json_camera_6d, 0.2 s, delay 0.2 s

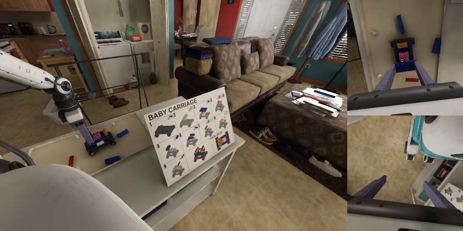R 250 225 111, 0 79 62, -82 -36 45, 128. L -404 100 593, 0 79 62, 64 47 -61, 62. Base. Head 35 38. Camera 530, 0 -79 -62
{"right": {"position": [0.250, 0.225, 0.111], "rotation": [-0.574, 0.505, -0.645, -0.819, -0.355, 0.451], "gripper": 0.128}, "left": {"position": [-0.404, 0.100, 0.593], "rotation": [0.770, -0.393, 0.502, 0.638, 0.475, -0.607], "gripper": 0.062}, "base": [0.000, 0.000, 0.000], "head": [0.611, 0.663]}

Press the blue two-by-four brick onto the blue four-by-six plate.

{"right": {"position": [0.250, 0.225, 0.111], "rotation": [-0.574, 0.504, -0.645, -0.819, -0.355, 0.451], "gripper": 0.128}, "left": {"position": [-0.403, 0.104, 0.595], "rotation": [0.771, -0.391, 0.503, 0.637, 0.474, -0.608], "gripper": 0.052}, "base": [0.000, 0.000, 0.000], "head": [0.610, 0.663]}
